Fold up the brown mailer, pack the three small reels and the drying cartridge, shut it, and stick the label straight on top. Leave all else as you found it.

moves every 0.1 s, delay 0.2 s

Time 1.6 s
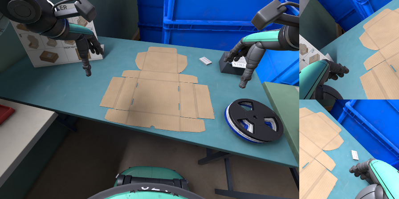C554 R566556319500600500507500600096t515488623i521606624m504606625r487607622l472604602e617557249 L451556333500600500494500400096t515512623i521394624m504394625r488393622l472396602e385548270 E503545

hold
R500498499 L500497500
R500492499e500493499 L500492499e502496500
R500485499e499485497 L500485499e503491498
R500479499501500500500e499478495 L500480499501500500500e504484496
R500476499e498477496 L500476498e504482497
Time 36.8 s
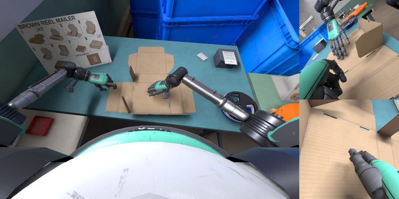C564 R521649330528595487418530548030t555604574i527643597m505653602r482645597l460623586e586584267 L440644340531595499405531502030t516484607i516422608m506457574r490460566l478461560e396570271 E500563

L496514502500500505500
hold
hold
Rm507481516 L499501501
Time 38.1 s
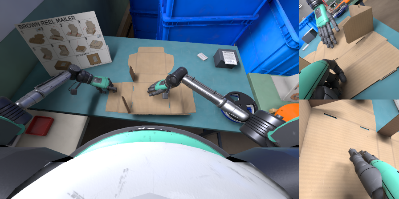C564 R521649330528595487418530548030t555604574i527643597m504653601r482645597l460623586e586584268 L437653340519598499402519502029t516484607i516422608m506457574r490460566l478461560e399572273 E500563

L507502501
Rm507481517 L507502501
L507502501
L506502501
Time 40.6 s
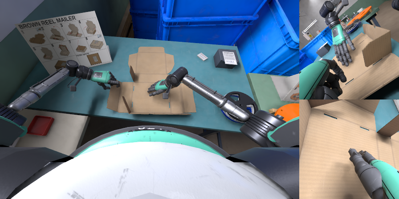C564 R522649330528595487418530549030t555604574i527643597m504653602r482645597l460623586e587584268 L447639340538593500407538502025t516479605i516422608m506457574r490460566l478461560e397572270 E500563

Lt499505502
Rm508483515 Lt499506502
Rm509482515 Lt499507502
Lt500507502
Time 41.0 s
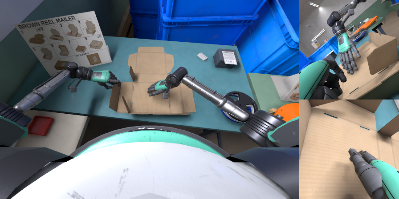C564 R522649330528595487418531548030t555604574i527643597m504654601r482645597l460623586e586584268 L449637340547589499412547503023t516478604i516422608m506457574r490460566l478461560e398573270 E500563

hold
Rm509481516 Lt500506501
hold
hold
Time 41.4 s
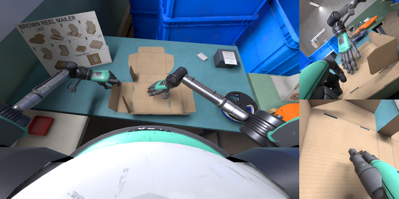C564 R522649330528595487418531549030t555604574i527643597m504653601r482645597l460623586e586585268 L449636340546589499411546502029t516483606i516422608m506457574r490460566l478461560e398573270 E500563

Rm509481516
Lt499501500
Rm509481516
Rm509481517 L500508501499501502500t499500500
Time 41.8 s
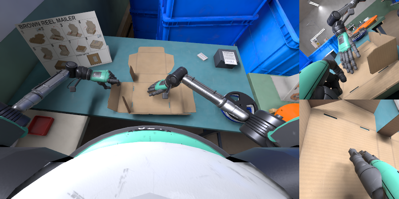C564 R522649330528595487418531549030t555604574i527643597m504653602r482645597l460623586e587585268 L449636340546589499411546502032t516486607i516422608m506457574r490460566l478461560e398573270 E500563

L489510501499501509500
L483514501500500510500t500499499
Rm509482517 L482520502500500506500t500498499
Rm508482517 L486526501t501498499
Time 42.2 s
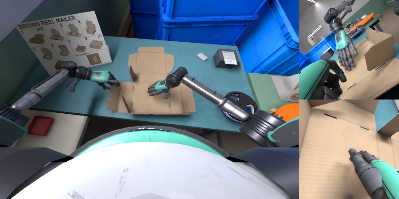C564 R522649330528595487418531549030t555604574i527643597m504653602r482645597l460623586e587585268 L447638340542591499409542503032t515487608i516422608m506457574r490460566l478461560e397572270 E500563

L492527502500500499500
L500519502500500496500
Rm507481516 L508507502500500492500
Rm507481516 L512499501500500488500
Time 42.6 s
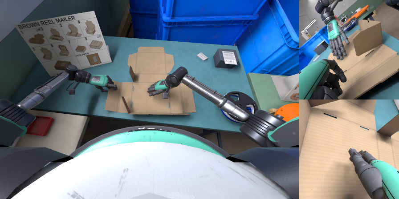C564 R522649330528595487418531548030t555604574i527643597m505654602r482645597l460623586e586584268 L440648339536593499407536503030t516484607i516422608m506457574r490460566l478461560e401574272 E500563

L512496501499500485500
Rm507482516 L511493501499500487500
L510489502499500493500e499499500
L509483501
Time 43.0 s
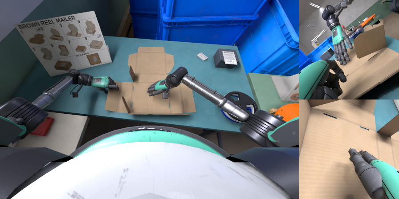C564 R521649330528595487418530548030t555604574i527643597m505653602r482645597l460623586e586584267 L445649339551586499414551503029t516484607i516422608m506457574r490460566l478461560e407577275 E500563

L509474501500500502500
L516468501500500504500
Rm506482516 L525464500500500505500
L533464500500500505500t499500500
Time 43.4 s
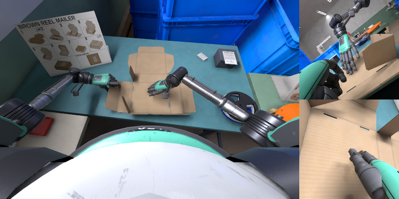C564 R521649330528595487418530548030t555604574i527643597m505653602r482645597l460623586e586584267 L450641339555584498416555503030t516484607i516422608m506457574r490460566l478461560e403576272 E500563

L539469500500500505500e490490499
L544476501500500504500
L546483501500500503500
L549491500
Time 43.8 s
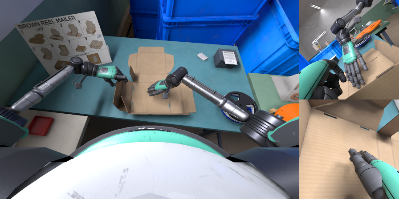C564 R522649330528595487418530548030t555604574i527643597m505653602r482645597l460623586e586584268 L461627339548588498412548503030t516484607i516422608m506457574r490460566l478461560e396572269 E500563

L549499500
L538503501t500499500
L518503501
hold
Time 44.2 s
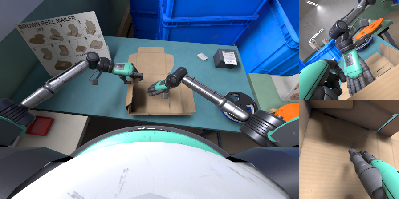C564 R521649330528595487418530548030t555604574i527643597m504653602r482645597l460623586e586584268 L483622338544590498410545503030t515484607i516422608m506457574r490460566l478461560e401574273 E500563

Lt501499500
hold
hold
L487491503500500504500t501500500e488489502
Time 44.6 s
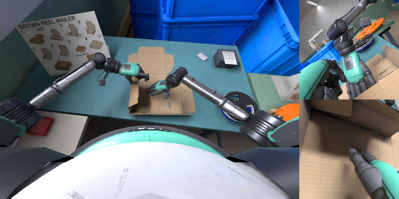C564 R521649330528595487418530548030t555604574i527643597m504653602r482645597l460623586e586584267 L488622338545589498411545503029t515484607i516422608m506457574r490460566l478461560e403575274 E500563

L475480504500501508500
L475475504500501511500
R502514494 L483478503500500512500
R499507496 L491487503500500508500
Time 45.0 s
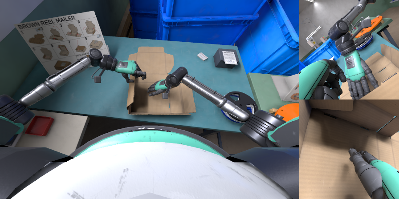C564 R521649330528595487418530548030t555604574i527643597m504653602r482645597l460623586e586584267 L483618338539592499408539503029t517483607i516422608m506457574r490460566l478461560e398570274 E500563

R495497498 L497496501499499505500t499501500
R494487500 L498502497498494510500
R497478500 L496503491496488518500
R508467498494499493500m503494504 L495502488495485522500
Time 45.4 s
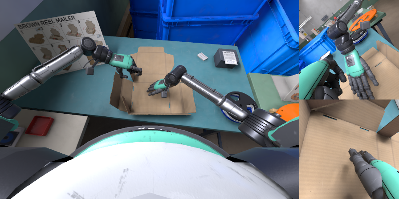C564 R520647330530594485419533547028t555604574i527643597m505649607r482645597l460623586e585584269 L478612338527596499404527503029t516483607i516422608m506457574r490460566l478461560e395565275 E500563

R520458495495500494500m497510492 L496502487496485523500
R528457493495500494500m494515487 L496504488496485523500
R530458493495500495500m494513488 L496505489495484523500
R528465493498502499500m496508492 L496505490495484523500
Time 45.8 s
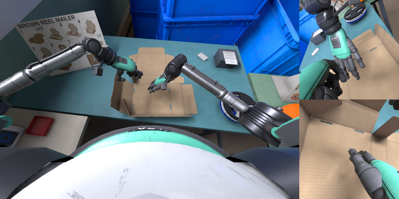C564 R524634328537591479421543544023t555604574i527643597m511639615r482645597l460623586e587581272 L475613334498600495402498483030t516484607i516422608m506457574r490460566l478461560e393560276 E500563

R526475492503505505500 L496504490496486522500
R524490490509508512500 L497502494497491514500
R522501488514510517500
R521506487516511519500
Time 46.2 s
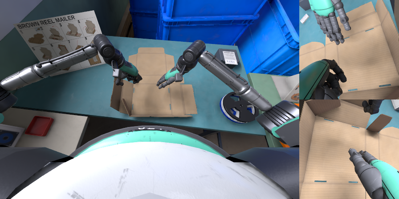C564 R535619325536590477422543546030t555604574i527643597m504653602r482645597l460623586e597576269 L472615328468594484414465463030t516484607i516422608m506457574r490460566l478461560e397559282 E500563

R519507488516512520500 L500500499
R519507488516512521500
R518507489516511519500
R511504493510506512500
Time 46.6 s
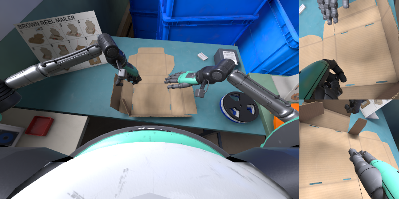C564 R542621322512599493423514562030t555604574i527643597m504654602r482645597l460623586e614568246 L472615328465592482417460460030t516484607i516422608m506457574r490460566l478461560e398559283 E500563

hold
hold
hold
hold
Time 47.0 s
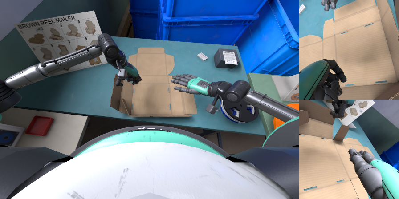C564 R547623319490599511431485571030t555604574i527643597m504654602r482645597l460623586e621557235 L472615328465592482417460461030t516484607i516422608m506457574r490460566l478461560e398559283 E500563

R500500499
L501499498
L501499498
hold
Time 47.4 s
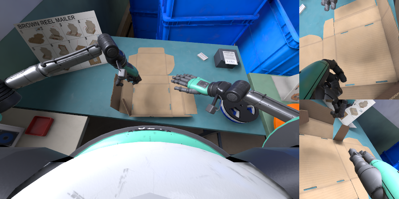C564 R547623319490599511431486571030t555604574i527643597m504654602r482645597l460623586e621557235 L472615328465592482417460461030t516484607i516422608m506457574r490460566l478461560e398559283 E500563

L500500499
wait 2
L500500500t502499501i500499501
Lt522488504i500486506m500500511r500501503
Lt544469499i501466507m498479541r499495528l500501510
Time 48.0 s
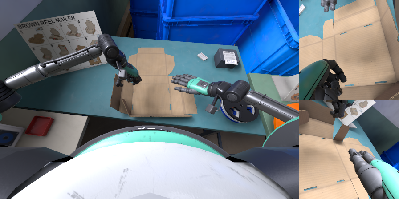C564 R547623319490599511431486571030t555604574i527643597m504654602r482645597l460623586e621557235 L472615327465592482417460461030t516484607i516422608m506457574r490460566l478461560e398559283 E500563

Lt550449486i507447495m497430549r494459553l494484537
Lt533437471i510454487m498397519r491413540l484443541
Lt501439466m500414491r491402505l479421517
Li505489491r498432480l486432490
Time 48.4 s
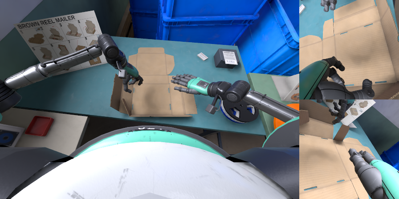C564 R547623319490599511431486571030t555604574i527643597m504654602r482645597l460623586e621557235 L472615327465592482417460461036t565448604i519378612m503417625r486443610l478457585e398559283 E500563

Lt485480488i502494495m501487490r501473481l493466482
Lt490492495i501496496m501493494r502492492l501490491
Rt501499500i499499501 Lt495497499i501497497m500495495r501500499l501497497
Rt516486508i497493508m500484513r500495505 Lr500501500
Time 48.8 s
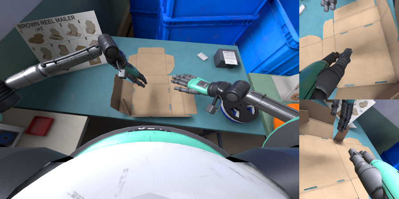C564 R547623319490599511431486571030t555604574i527643597m504654602r482645597l460623586e621557235 L472615327465592482417460461029t559398574i526358599m504350606r482357601l459379587e398559283 E500563

Rt523459526i493482517m499439524r502465521l501486511 Lm500500499r500499498
Rt507429542i490472521m501401498r505417513l508448518 Lt500500501m500501500
Rt467410543i492472518m502411462r507403472l517421493 Lm500501500
Rt444421526i495479511m502450453r506432451l516433464 Lm500501500r500499499
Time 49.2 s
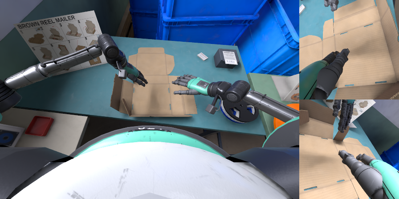C564 R547623319491599511431486571028t575581589i522632608m504616624r483625613l461615593e621557235 L472615327465592482417460461028t556396574i527356597m504350606r482357599l460377585e398559283 E500563

Rm501487469l516468458 Lt501501500m500495494
Rt474476498l507497477 Lt500501500
Rm500499495r500500494l501500493 Lt499500500
Rt493496499r500501496l500500497 Lt499500500
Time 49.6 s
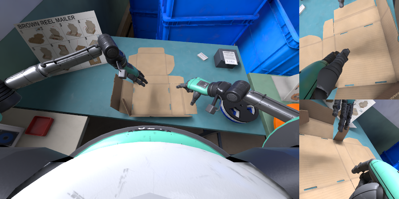C564 R547623319490599511431486571067t525494625i515607623m506544577r490540571l478539564e621557235 L472615327465592482417460461027t556396574i527356597m504352608r482355598l460377585e398559283 E500563

Rm500500499
Rl500500499
Lm500501500
Lm500497496
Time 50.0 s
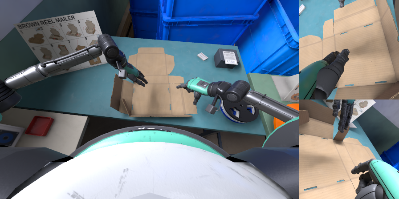C564 R547623319491599511431486571072t516488623i515606623m506543574r490540567l478539560e621557235 L472615327465592482417460461028t555396574i527356597m504350606r482355598l460377585e398559283 E500563

hold
hold
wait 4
R499502497501501501500i500497501 L501503499
R496511483505502505500t499506501i500487502 L505519497500499501500
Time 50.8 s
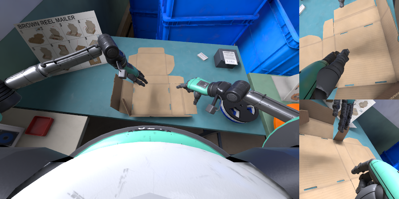C564 R547623319490599511431486571072t516488623i515606623m506544574r490541566l479539560e621557235 L472615327465592482417460461028t555396574i527356597m504350606r482355598l460377585e398559283 E500563

R492518471508502508500t499511501i500482498 L510536495e510511501
R494514476506501506500t500511501i500485496 L512544494500499501500
R498505490t500511499i500489488 L512544494501498500500
Rt500510494i501490485 L510541494501498500500
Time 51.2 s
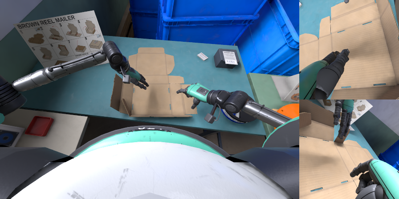C564 R545628312485597517434477571060t515493624i515594625m506544574r490541566l479539560e621556228 L474623326464591481418459460028t555396574i527356597m504350606r482355598l460377585e400562283 E500563

R499500501500500500500t500512487i500496493 L507534496
Rt501511484i501497494 L502524498
Rt501509494i500497498r500500499 L499516498
Rt500510503i502487494m500500497r500500497l500500498 L497512498
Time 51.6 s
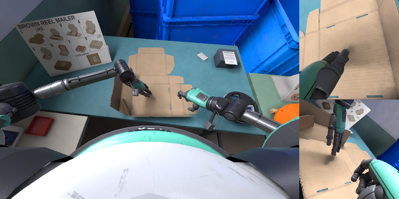C564 R545629310483597519434474571038t515508619i516579610m506544574r490541566l479539560e620557226 L478641324464591481419459458028t555396574i527356597m504350606r482355598l460377585e406568282 E500563

Rt500500499i500500499m500500499r500499500l501500500 L497513497m500497496
Rt500499495m500500501r500500501l500500501 L496516497m500497496
Rm500500502l500500501 L495519497m501498496
Rt500499496m500500501 L496522497
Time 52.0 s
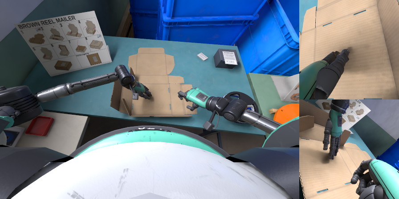C564 R545629311483597519434474571024t516519614i517571606m506544573r490540565l479539559e621557226 L478645325466592483418462457029t555396574i527356597m504348604r482355598l460377585e406570281 E500563

L496522497m501503503
L495519497m501504504
Lm501506506
Li500501501m501507507
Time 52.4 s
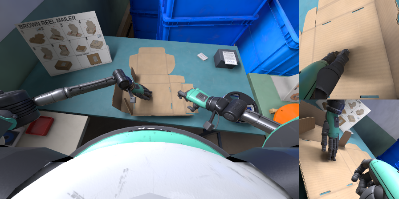C564 R545629311483597520434474571030t516516607i516578608m506544574r490540566l478539560e621557227 L478649325471595487416468456033t555396574i527356596m504341594r482355597l460377585e404571279 E500563

L497514497
hold
Lm500508508r500502502
R501501503 Li499502503m500510511r500502503
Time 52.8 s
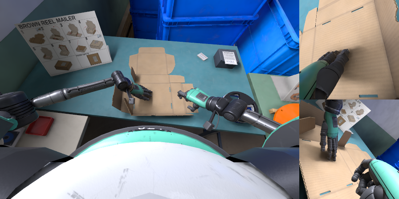C564 R545629311483597520434474571030t516516607i516578608m506544574r490540566l478539560e621557227 L477650325472595488416469455034t555396574i527355595m504339591r482354596l460377585e403571278 E500563

R501501504 Li499503503
Li500503504m501510513r500503503
R501500503 Lm501510514r500503503
Lm501511515
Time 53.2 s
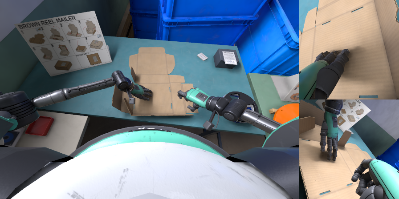C564 R545629311483597519434474571030t516516607i516578608m506544574r490540566l478539560e621557227 L477650325472595487416469455033t555396574i527355595m504341591r482354596l460377585e403571278 E500563

Li500503503m501512515
R501502494 Lm501512516r500502503
R502508476500502501500 Lm501513517r500502503
R502514463499503501500
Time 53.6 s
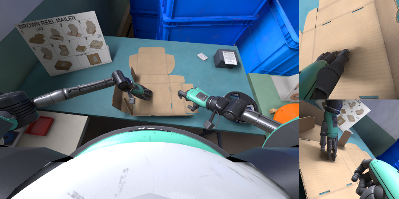C564 R545629311483597519434474571030t516516607i516578608m506544574r490540566l478539560e621557227 L478650325472595488416469455033t555396574i527356596m504341593r482355597l460377585e403571278 E500563

R502517464499503500500
R502521477500502500500 Lm501514517r500501501
R501527498 Lm501515518
R500526516499499500500 Lm502516519r500501501
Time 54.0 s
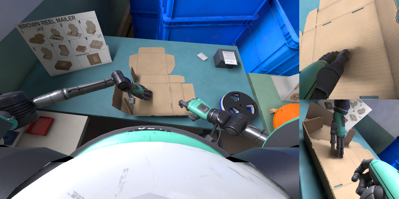C564 R545634298483597520437474573030t516516607i516578608m506544574r490540566l478539560e618556215 L478649325472595488416470455032t555396574i527357597m504341594r482355598l460377585e403571278 E500563

R499517530499496500500 Lm502519521
R497506535499493500500 Lm502520521
R495498536500491500500e510495551 Li500501502m501520521
R494494534500490500500e507493548 Lm501521521
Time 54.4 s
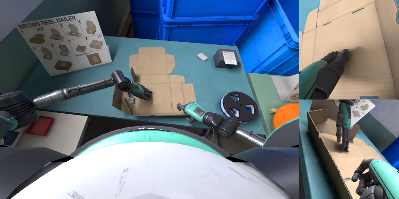C564 R545644302482596519436474572030t516516607i516578608m506544574r490540566l478539560e617561221 L478649325473595488416470455032t555396574i527357597m504341595r482355598l460377585e403571278 E500563

R488493533500488500500t499500500e501497545 Lm501521521r501501500
R478494532500486500500 Lm501522521
R467494527500485500500 Li500498498m502523522r501500499
R460496519500484500500 Lm502524522r500499499
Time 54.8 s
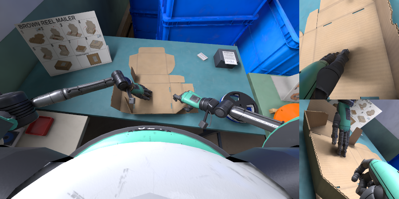C564 R543642314480597517427474563030t517516607i516578608m506544574r490540566l478539560e620560242 L478649325473596488416470455031t555396574i527358599m504342596r482356599l460377585e403571278 E500563

R456498509500484501500 Lm502525523
R455501499500485501500 Li500499498m502526523
R459503489500486500500 Lm502527523
R465505480500487500500 Li500499498r500499500
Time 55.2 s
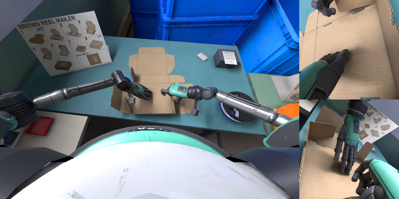C564 R525640323476596512413474543031t515515607i516578608m506544575r490540566l478539560e612569254 L478649325473596488416471455032t555396574i527356597m504343597r483356598l460377585e403571278 E500563

R473506476500491500500 Li500499498
R480506475500495500500t501500500
R488504482 Lm501528524r500500499
R495502493 Li500499498m501529524r499499498
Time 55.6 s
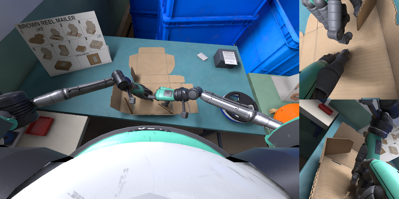C564 R510642315475597507407474526030t515516607i516578608m506544574r490540566l478539560e605575257 L478649325473596488415471455030t555396574i527358599m504344598r483354597l460377585e403571278 E500563

Li500498497m501527523
Lr500499498
Li501497496m502528524
R503496506499501500500 Li501497495r500498497
R509488513499503500500 Li501497495m502527524r500498497
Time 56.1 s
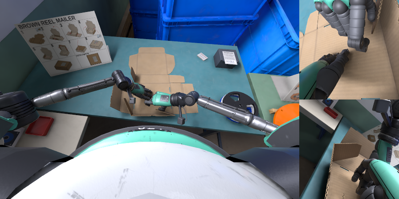C564 R506643310475596507407474524030t516516607i516578608m506544574r490540566l478539560e605576256 L478649325473596488415471455030t555396574i526359600m504344599r482356600l460377585e403571278 E500563

R514478517499505500500 Li500499498
R517471517500506500500 Li500500499m502528524r500498496
R521470517500506500500 Lm502529524r499497495
R527477520499504499500 Li500498497m502529524r499497495
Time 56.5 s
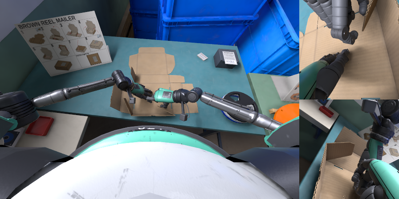C564 R510638314475597507408474528030t516516607i516578608m506544574r490540566l478539560e607573256 L478649325473596488415471455030t555396574i527358599m504344599r483357600l460377585e403571278 E500563

R532487526499501498500 Lr499497496
R535498533499498497500 Li500497496m502529524r500500499
R537504537498496497500 Li500497495
R537505537498496497500 Li500496495r500500499
